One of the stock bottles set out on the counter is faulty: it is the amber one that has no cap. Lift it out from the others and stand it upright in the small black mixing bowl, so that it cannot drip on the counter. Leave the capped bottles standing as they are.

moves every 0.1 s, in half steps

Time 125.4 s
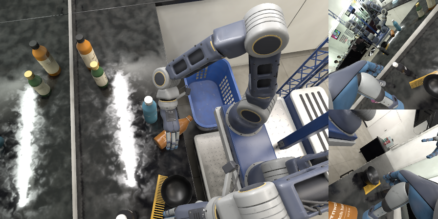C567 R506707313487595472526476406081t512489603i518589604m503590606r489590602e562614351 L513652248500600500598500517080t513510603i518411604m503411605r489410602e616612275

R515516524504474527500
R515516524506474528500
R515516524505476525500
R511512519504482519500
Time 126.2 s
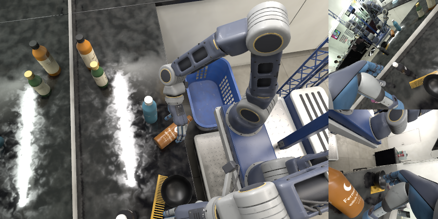C567 R509713321468590470555492417081t512489603i518589604m503590606r489590602e564614352 L513652248500600500598500517080t513510603i518411604m503411605r489410602e616612275

R508510513502490508500e508508556
R510516521502490511500e510514579
R514522526503488514500e511522592
R514524529501490513500e510524583
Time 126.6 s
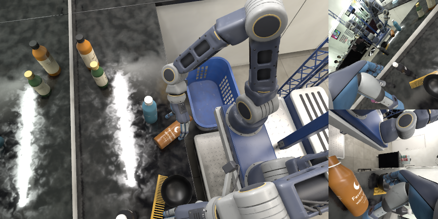C567 R511717325463588469562498422081t512489603i518589604m503590606r489590602e566617367 L513652248500600500598500517080t513510603i518411604m503411605r489410602e616612275

R512524525e506524564
R509516516e501516539
R506506506
hold
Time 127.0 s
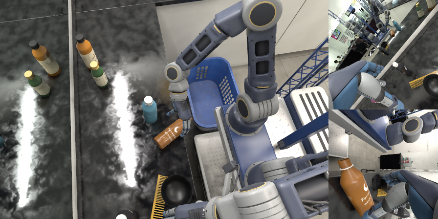C567 R513721329462587468564500423081t512489603i518589604m503590606r489590602e566621377 L513652248500600500598500517080t513510603i518411604m503411605r489410602e616612275

hold
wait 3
R500498500
hold
R502500501
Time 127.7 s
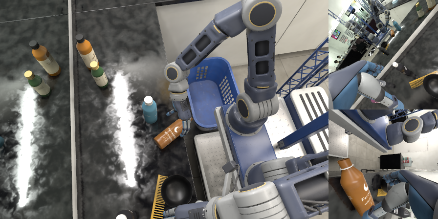C567 R512721329462587468564500423081t512489603i518589604m503590606r489590602e566621377 L513652248500600500598500517080t513510603i518411604m503411605r489410602e616612275

hold
hold
hold
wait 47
R503522499t500505501i500496501m500496499r500495500e487518530
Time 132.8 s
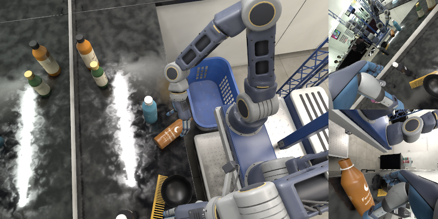C567 R512721329462587468564500423081t512490603i518589604m503590606r489590602e566621377 L513652248500600500598500517080t513510603i518411604m503411605r489410602e616612275

R503548499t500509501i500492501m500495499r500494500e471540562
R504568501t500509501i500492501r500494500e459562583
R504576501t500507500i500494500m500495500r500494500e455576586
R503564499t500506500i500495500m500494500r500494500e463568567
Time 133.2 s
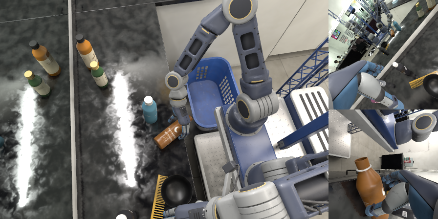C567 R513737329462587468564500423069t513500604i518579605m503583605r489582602e557633393 L513652248500600500599500517080t513510603i518411604m503411605r489410602e616612275

R502540501t500506500i500495500m500494500r500494500e477546542
R502518501t500506500i500495500m500495500r500494500
Rt500506500i500495500m500495500r500494500
Rt500506500i500495500m500495500r500494500
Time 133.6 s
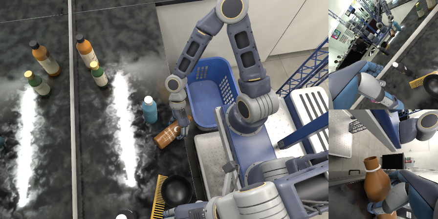C567 R513740329462587468564500423057t513505604i518573605m503576605r489574602e554640399 L513652248500600500598500517080t513510603i518411604m503411605r489410602e616612275

Rt500501500i500495500m500495500r500494500
Rt500499500i500495500m500495500r500494500
Ri500499500m500495500r500495500
R503498499i500501500m500495500r500500501
Rm500495500r500501500
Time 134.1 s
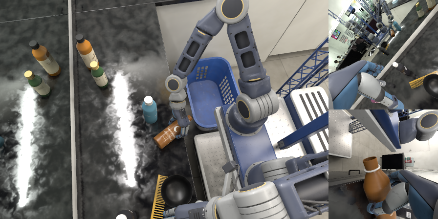C567 R513740329462587468564500423054t513504604i518571605m503570605r489569602e554640398 L513652248500600500598500517080t513510603i518411604m503411605r489410602e616612275

Rt500503500i500499500m500501500r501500500
Rt501515500i500492500m500498500r500498500
Rt501527497i499485499m500494499r500497500
Rt502534493i499482497m500490498r500495500
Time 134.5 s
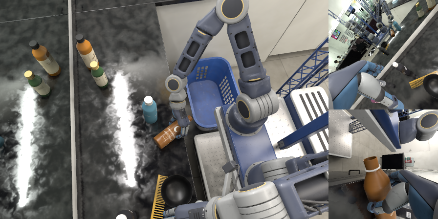C567 R513740329462587468564500423051t513506605i518569605m503570605r489569602e554640398 L513652248500600500598500517080t513510603i518411604m503411605r489410602e616612275

Rt502532494
Rt502532493i500480497m500488498r501495499
Rt501532493r501495499
hold
